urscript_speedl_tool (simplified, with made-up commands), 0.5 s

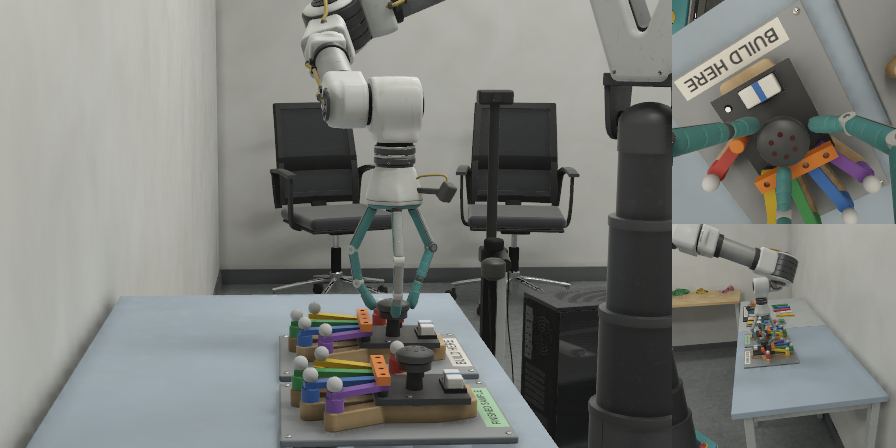R 84 368 1538, 0 100 0, -83 0 -55, 52, tips 0 -32 199, 28 16 199, -28 16 200. Base. Camera 458, 0 16 99, 100 0 0

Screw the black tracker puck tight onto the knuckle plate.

speedl(in_tool([0.000, 0.001, 0.002, 0.01, 0.00, -0.03]), a=5)
rq_move(214)
set_thumb([0.000, 0.016, -0.003])
set_index([-0.019, -0.011, -0.004])
set_middle([0.021, -0.012, -0.006])
set_base([0.000, 0.000, 0.000])
